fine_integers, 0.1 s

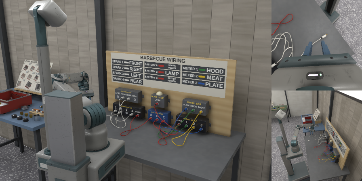R 475 309 156, -34 -38 -86, -76 65 1, 32. Camera -1039 -737 773, 88 40 -27, 41 -91 -2
47537,30900,15591,11011,-24003,2894,3157

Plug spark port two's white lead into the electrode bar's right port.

44333,32247,13620,8227,-25174,1991,3157
